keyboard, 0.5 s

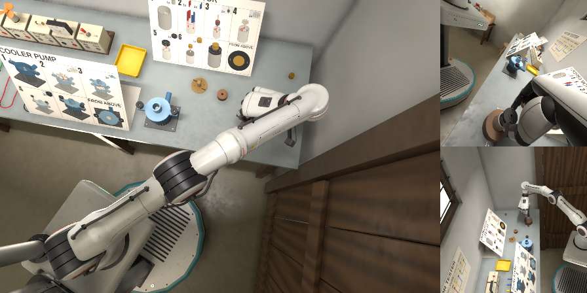R 123 988 305, 0 100 -1, -94 0 35, 23, tips 22 35 176, 21 95 178, 9 64 89, -14 60 80, -31 59 73. Camera 1114, 1 98 21, 100 -1 0

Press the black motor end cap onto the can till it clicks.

> f12 s1 x15
